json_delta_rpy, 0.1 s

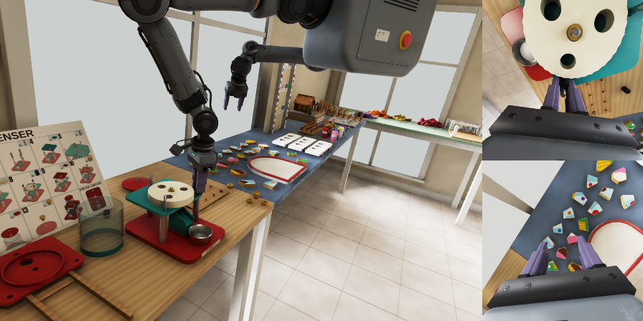R 626 27 280, 36 -10 -93, -25 -97 0, 57. L 150 386 136, 1 0 -100, 100 0 1, 17. Base. Camera -614 739 550, 79 -51 -35, -50 -86 12

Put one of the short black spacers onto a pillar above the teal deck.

{"left": {"grip": 0.33}}
